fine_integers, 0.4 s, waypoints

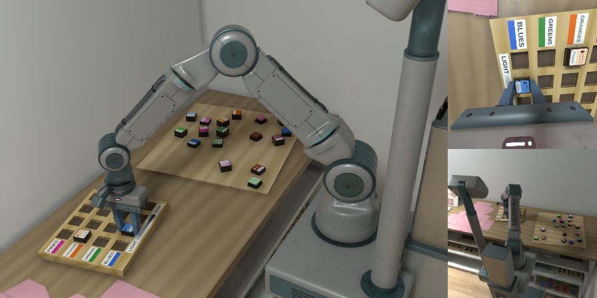R 523 266 40, 0 0 -100, 97 23 0, 32. Base. Camera -219 945 877, 46 -70 -54, -85 -52 -5
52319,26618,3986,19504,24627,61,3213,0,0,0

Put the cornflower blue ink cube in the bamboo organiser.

52312,26602,3923,19505,24627,51,4713,7,0,-2
